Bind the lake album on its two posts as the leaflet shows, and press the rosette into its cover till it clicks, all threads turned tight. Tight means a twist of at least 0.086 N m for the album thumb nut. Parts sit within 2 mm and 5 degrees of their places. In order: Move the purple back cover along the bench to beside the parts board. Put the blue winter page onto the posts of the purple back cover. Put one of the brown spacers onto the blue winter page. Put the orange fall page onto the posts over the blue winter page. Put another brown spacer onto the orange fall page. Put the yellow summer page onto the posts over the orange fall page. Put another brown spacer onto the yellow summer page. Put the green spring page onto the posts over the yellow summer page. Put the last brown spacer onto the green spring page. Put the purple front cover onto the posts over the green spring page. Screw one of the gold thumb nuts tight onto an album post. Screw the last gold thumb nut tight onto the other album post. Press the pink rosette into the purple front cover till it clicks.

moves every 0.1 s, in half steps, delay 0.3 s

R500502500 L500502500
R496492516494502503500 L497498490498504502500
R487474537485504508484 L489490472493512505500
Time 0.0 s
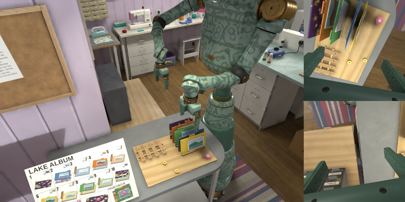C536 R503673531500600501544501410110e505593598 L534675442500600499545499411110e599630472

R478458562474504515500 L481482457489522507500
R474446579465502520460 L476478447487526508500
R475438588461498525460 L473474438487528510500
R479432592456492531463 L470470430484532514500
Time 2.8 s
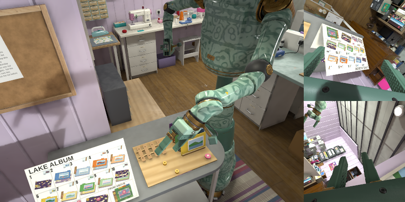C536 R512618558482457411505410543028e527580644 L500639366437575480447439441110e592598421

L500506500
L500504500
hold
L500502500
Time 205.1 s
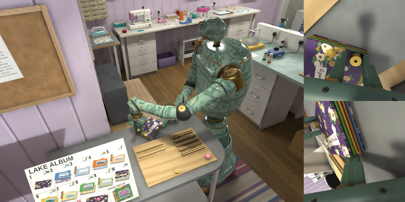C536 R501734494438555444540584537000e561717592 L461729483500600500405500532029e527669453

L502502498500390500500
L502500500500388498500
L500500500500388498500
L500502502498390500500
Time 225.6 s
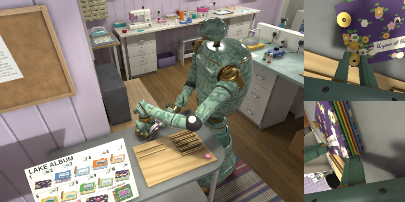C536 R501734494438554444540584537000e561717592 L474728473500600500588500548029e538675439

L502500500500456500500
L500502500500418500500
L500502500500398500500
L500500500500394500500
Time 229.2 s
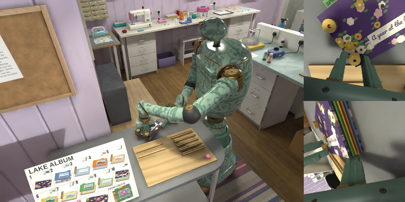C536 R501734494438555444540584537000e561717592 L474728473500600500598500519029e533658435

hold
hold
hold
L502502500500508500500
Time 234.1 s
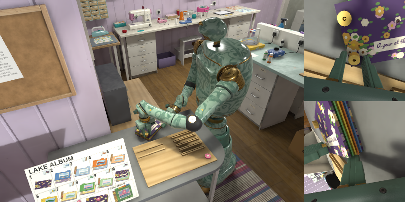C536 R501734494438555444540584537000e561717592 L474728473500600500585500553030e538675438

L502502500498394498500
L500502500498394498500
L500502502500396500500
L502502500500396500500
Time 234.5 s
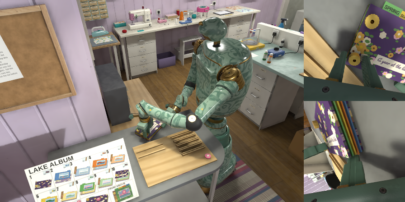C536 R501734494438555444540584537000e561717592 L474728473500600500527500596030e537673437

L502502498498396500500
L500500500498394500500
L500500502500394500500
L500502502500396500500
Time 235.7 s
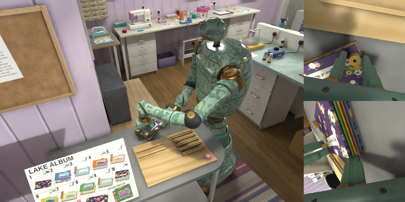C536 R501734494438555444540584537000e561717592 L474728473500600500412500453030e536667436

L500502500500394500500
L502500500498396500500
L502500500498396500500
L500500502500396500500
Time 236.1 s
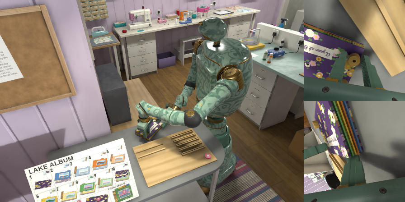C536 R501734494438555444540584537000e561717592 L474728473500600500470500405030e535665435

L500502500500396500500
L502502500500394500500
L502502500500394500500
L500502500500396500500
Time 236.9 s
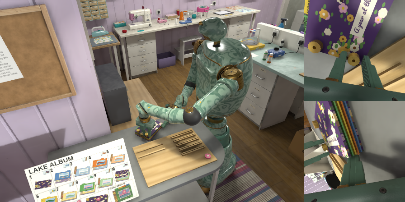C536 R501734494438554444540584537000e561717592 L474728473500600500592500460030e534661435

L500502500500474500500
hold
hold
L500500500500500500470
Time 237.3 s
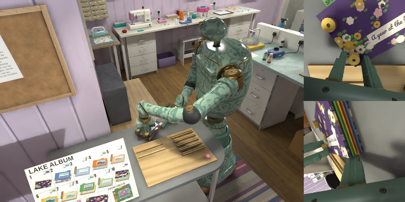C536 R501734494438555444540584537000e561717592 L474728473500600500598500519030e534659435

hold
hold
hold
L502502502500508500500
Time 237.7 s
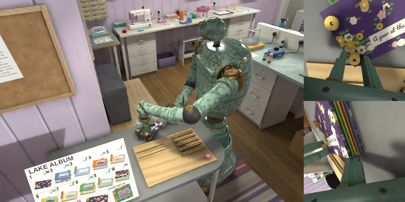C536 R501734494438555444540584537000e561717592 L474728473500600500598500521020e534659435

L502502502500544500500
L502502502500582500500
L502502500500600500500
L502502500500604500500
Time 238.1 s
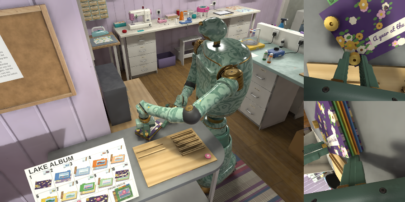C536 R501734494438555444540584537000e561717592 L474728473500600500600500508020e534659435

L502502500502606500500e500504500
L500502500502606500500
L500502500500604500500
L500502500500604502500
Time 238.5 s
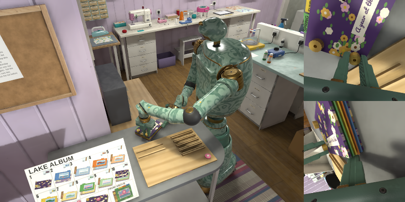C536 R501734494438555444540584537000e561717592 L474728473500600500578500437020e534661435

L500502500502604502500
L502502500502604500500
L502502500500606500500
L500502500500606500500
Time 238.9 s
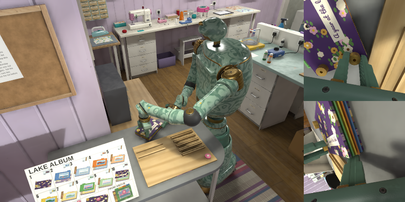C536 R501734494438555444540584537000e561717592 L474728473500600500511500401020e535663435

L500502500500604500500
L500502500502604500500
L500502500502606500500
L500502500502604502500
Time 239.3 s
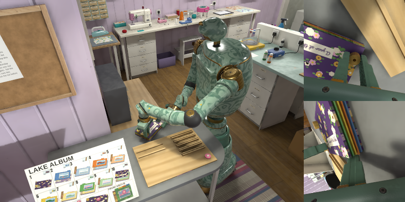C536 R501734494438554444540584537000e561717592 L474728473500600500438500421020e535666436

L502502500502604502500
L502502500500606500500
L500502500500606500500
L500502500500604500500
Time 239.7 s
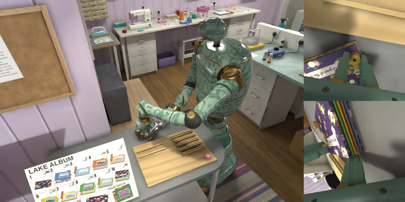C536 R501734494438555444540584537000e561717592 L474728473500600501401500487020e536668436

L500502500500604502500
L500502500502606502500
L500502500502606500500
L500502502500604500500
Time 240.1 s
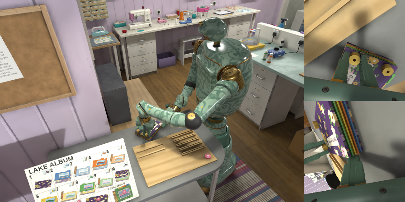C536 R501734494438555444540584537000e561717592 L474728473500600500420500560020e537670437

L500502502500604502500
L500502502502606502500
L502502500502604500500
L502502500502604500500
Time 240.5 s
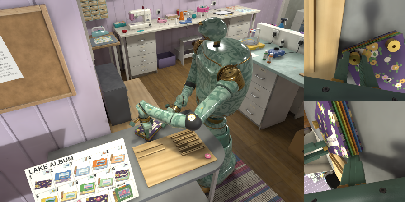C536 R501734494438555444540584537000e561717592 L474728473500600500486500599020e537672437

L502502502502604500500
L502502502502600500500
L502502502502580500500
L500502500502554500500
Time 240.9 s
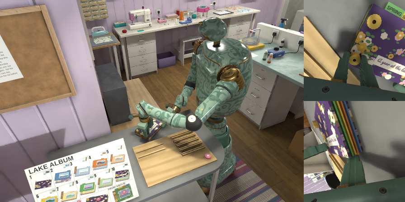C536 R501734494438555444540584537000e561717592 L474728473500600500559500581020e537674438

L500502500500526500500
L502502500500508500500
hold
hold
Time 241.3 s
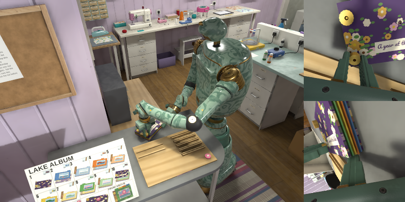C536 R501734494438555444540584537000e561717592 L474728473500600500587500549020e538675439

L500502500500500500510
hold
hold
hold
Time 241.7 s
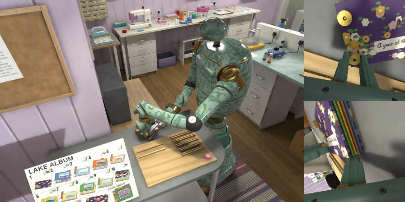C536 R501734494438555444540584537000e561717592 L474728473500600500588500548030e538675439

L502500502500476500500
L502500502500436500500
L500502500500406500500
L500502498500396500500
L500500500500394498500
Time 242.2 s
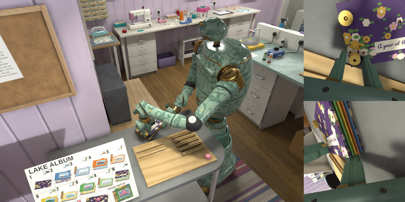C536 R501734494438555444540584537000e561717592 L474728473500600500584500554030e538675439

L502502500500394498500
L500502500498396500500
L500502500498396500500
L500500500500396500500
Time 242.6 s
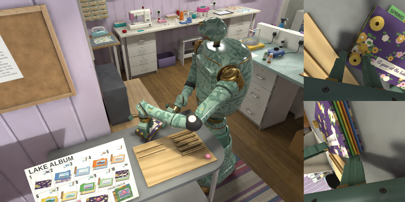C536 R501734494438555444540584537000e561717592 L474728473500600501517499598030e537673438

L502502500500396500500
L502502500500394500500
L500502500498394498500
L500500500500396498500
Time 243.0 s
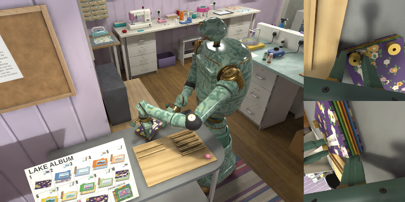C536 R501734494438555444540584537000e561717592 L474728473500600500444500583030e537671437

L500500502500396500500
L502502500498396500500
L502502500498396498500
L500502500500396498500
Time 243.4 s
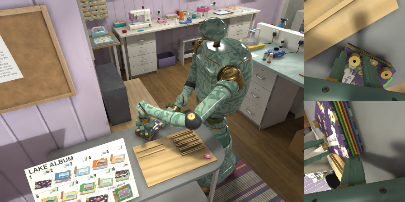C536 R501734494438555444540584537000e561717592 L474728473500600500402500519030e536669436

L500502500500394500500
L500500498500396500500
L502500500500396500500
L502502500500396500500e494480497
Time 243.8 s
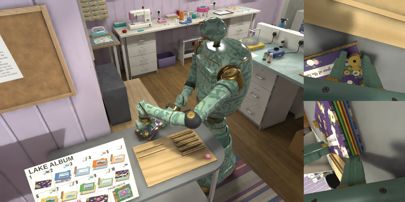C536 R501734494438555444540584537000e561717592 L474729473500600500417500445030e536667436

L500502500500396500500
L500500500500394498500
L502502500500394498500
L500502500498396500500
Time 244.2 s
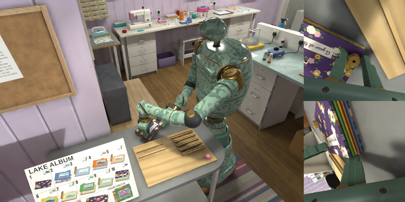C536 R501734494438554444540584537000e561717592 L474728473500600500479500402030e535664435

L500502500498396500500
L500500502500396500500
L502500500500396500500
L502502500500396500500
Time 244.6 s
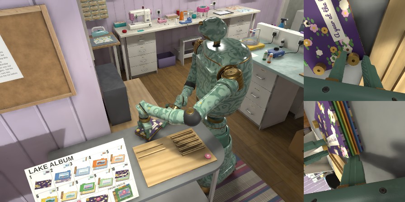C536 R501734494438555444540584537000e561717592 L474729473500600500554500416030e534662435

L500502500500396500500
L500502500500408500500
L502502500500434500500
L500500500500460500500
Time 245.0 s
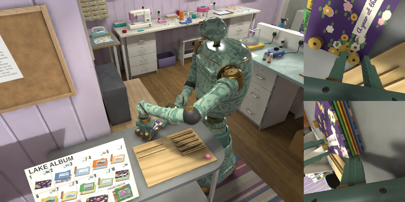C536 R501734494438555444540584537000e561717592 L474728473500600500597500477030e534659435

hold
hold
hold
L502502500500500500470
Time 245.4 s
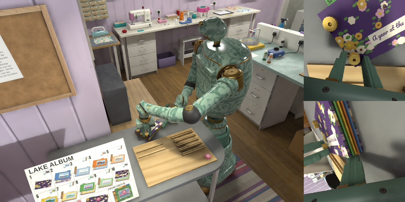C536 R501734494438555444540584537000e561717592 L474728473500600500598500520030e533658435

hold
hold
hold
L500502500500524500500
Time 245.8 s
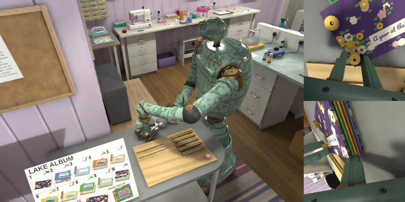C536 R501734494438555444540584537000e561717592 L474728473500600500598500521019e534658435

L500502500500564500500
L502502502500594500500
L502502502500604500500
L502502500502604500500
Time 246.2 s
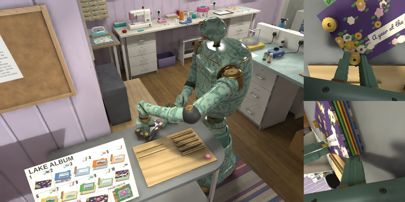C536 R501734494438555444540584537000e561717592 L474728473500600500600500499019e534659435

L502502500502604500500
L500502500502604500500
L500502500502606500500
L500502500502606502500
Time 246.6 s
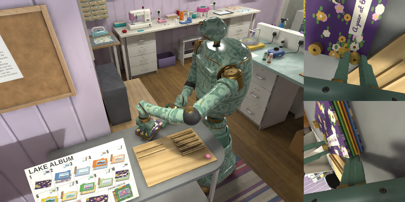C536 R501734494438555444540584537000e561717592 L474728473500600500571500430019e534662435

L502502500502604502500
L502502500500604500500
L500502500500604500500
L500502500502604500500
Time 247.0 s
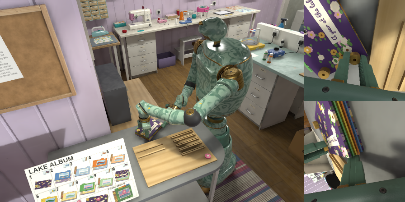C536 R501734494438555444540584537000e561717592 L474728473500600500510500401019e535664435

L500502500502604500500
L500502500502604500500
L500502500500606500500
L500502500500606500500
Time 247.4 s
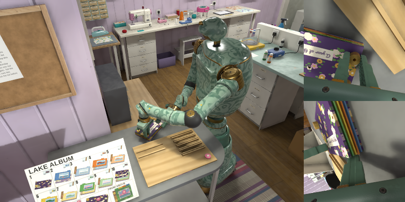C536 R501734494438555444540584537000e561717592 L474728473500600500431500428019e536667436

L500502500502604500500
L502502500502604500500
L500502500502604502500
L500502500502604502500
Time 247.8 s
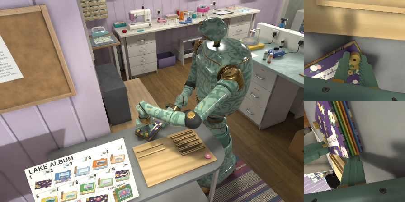C536 R501734494438555444540584537000e561717592 L474728473501600500400501497019e536669436

L500502502500604502500
L500502502500606502500
L500502502502606502500
L500502502502604500500
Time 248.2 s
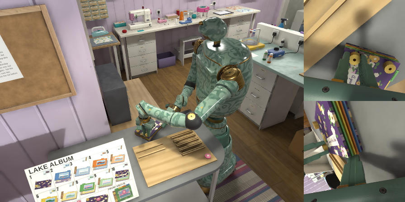C536 R501734494438555444540584537000e561717592 L474728473500600500427500568019e537671437

L502502502502604500500
L502502500502604500500
L502502500502606500500
L500502500502606500500
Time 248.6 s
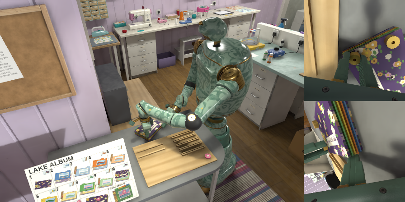C536 R501734494438555444540584537000e561717592 L474729473500600500495500600019e537673438

L500502502502604500500
L502502502502590500500
L502502502502566500500
L502502502502538500500
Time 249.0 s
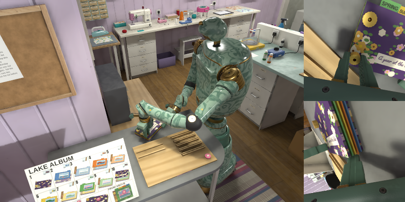C536 R501734494438555444540584537000e561717592 L474729473500600499567500575019e538675439

L502502502502516500500
hold
hold
L500502500500500500510
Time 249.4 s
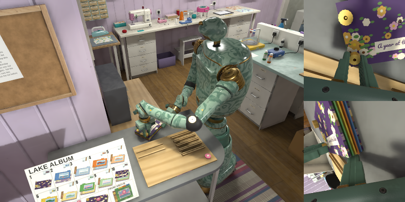C536 R501734494438555444540584537000e561717592 L474729473500600500587500549019e538675439

hold
hold
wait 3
L502502500500492500500
L502502500500458500500
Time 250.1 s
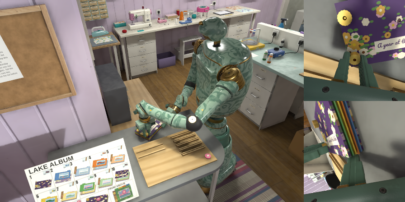C536 R501734494438555444540584537000e561717592 L474729473500600500588500548029e538675439

L500500500500418500500
L500500500500398500500
L500502500500396500500
L500502500500396500500e495484493
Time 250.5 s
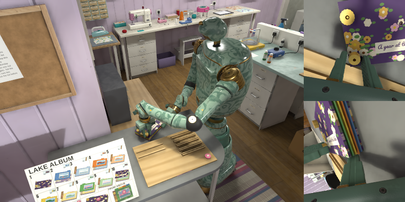C536 R501734494438555444540584537000e561717592 L474729473500600500576500566029e538675438

L500502500500394498500
L502500500500394498500
L502500500498396500500
L502502500498396500500
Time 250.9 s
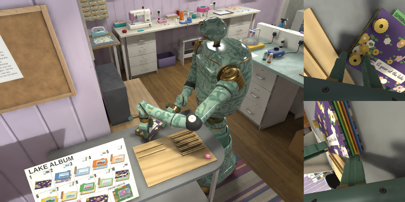C536 R501734494438555444540584537000e561717592 L474729473500600500508500600029e537672437

L500502500500396500500
L500502500500396500500
L500500500500394500500
L502502500500396498500
